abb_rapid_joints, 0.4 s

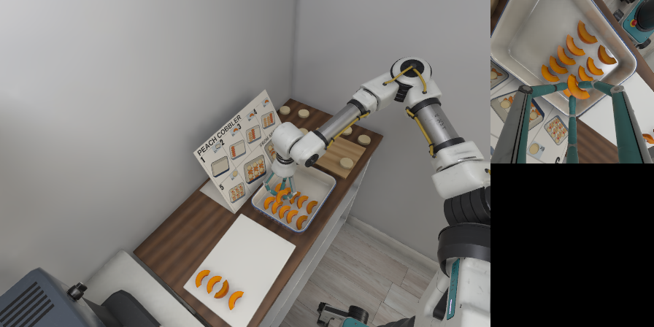R joints 120 53 -124 122 95 -71 -32, 532 -240 91, 6 0 -100, -9 100 -1, 25, tips 0 -17 199, 18 10 199, -16 9 199. Torso joints 344. Base. Camera 301 315 989, 36 -53 -77, -87 -48 -7
MoveAbsJ [119.8,53.0,-123.6,121.5,94.7,-70.9,-31.6], vmax, fine, tool0;
g_MoveTo 24.9;
Set_thumb [0.0,-17.3,198.9];
Set_index [18.3,10.4,199.4];
Set_middle [-15.6,9.4,198.6];
Set_torso [343.7];
Set_base [0.0,0.0,0.0];

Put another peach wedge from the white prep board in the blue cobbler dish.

MoveAbsJ [117.2,65.3,-123.4,113.8,90.8,-73.5,-49.2], vmax, fine, tool0;
g_MoveTo 10.0;
Set_thumb [0.0,-15.9,198.7];
Set_index [11.3,7.4,197.4];
Set_middle [-11.6,9.4,197.6];
Set_base [0.0,0.1,0.0];
